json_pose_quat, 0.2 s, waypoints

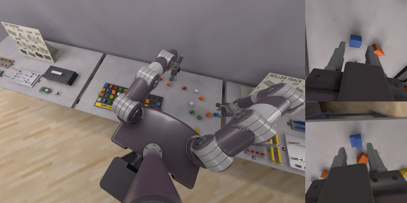R 439 -361 64, 1 0 -100, -93 -36 -1, 48. L 593 130 63, 0 0 -100, -94 -34 0, 48. Base. Camera -5 23 883, 32 17 -93, 47 -88 0
{"right": {"position": [0.439, -0.361, 0.064], "rotation": [0.002, -0.824, 0.566, -0.002], "gripper": 0.048}, "left": {"position": [0.593, 0.130, 0.063], "rotation": [0.000, 0.820, -0.573, -0.002], "gripper": 0.048}, "base": [0.000, 0.000, 0.000]}

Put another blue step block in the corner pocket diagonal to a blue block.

{"right": {"position": [0.439, -0.363, 0.063], "rotation": [0.001, -0.824, 0.566, -0.004]}, "left": {"position": [0.594, 0.129, 0.062], "rotation": [0.000, 0.820, -0.573, 0.002]}}
